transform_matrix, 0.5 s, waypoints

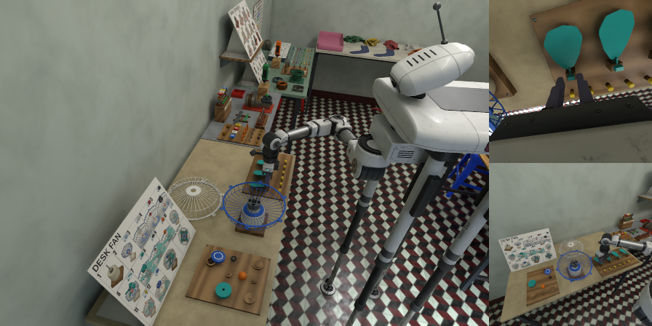R 595 -190 62, -2 0 -100, -20 -98 0, 24. Base. Camera 732 970 1044, -1 -79 -61, -100 -2 5
matrix: 0.981 -0.195 -0.022 0.595 -0.195 -0.981 0.004 -0.190 -0.022 0.000 -1.000 0.062; gripper: 0.024
base: 0.000 0.000 0.000

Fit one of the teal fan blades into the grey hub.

matrix: 0.982 -0.187 -0.022 0.594 -0.186 -0.982 0.004 -0.189 -0.022 0.000 -1.000 0.047
